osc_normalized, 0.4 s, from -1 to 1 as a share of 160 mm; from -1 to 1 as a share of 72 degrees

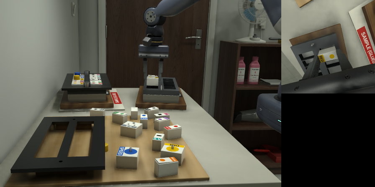R 499 -264 114, 0 1 -100, 99 -15 0, 44. Base. Camera 664 823 308, -11 -97 -23, -99 10 2

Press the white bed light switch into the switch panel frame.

[0.002, 0.005, -0.134, 0.000, 0.000, 0.000, 0.39, 0.000, 0.000, 0.000]
